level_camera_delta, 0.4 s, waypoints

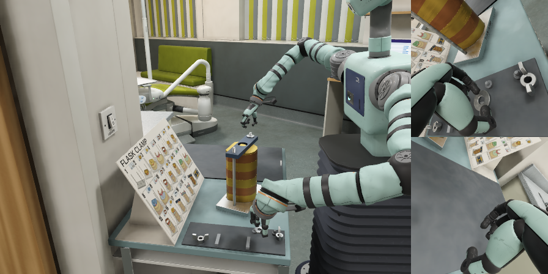R 192 515 1485, 0 100 0, -82 0 -57, 21, tips 13 16 91, 14 63 91, 6 36 63. L 133 590 783, 0 100 0, 31 0 -95, 12, tips 14 -22 91, 14 -56 91, 5 -37 53. Base. Camera 1396, -1 35 94, 100 4 0

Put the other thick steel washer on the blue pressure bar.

R500500500500500500501t500499499i500500500m500500500 L478375572503500490488t502481490i504517491m500500500 B500500500
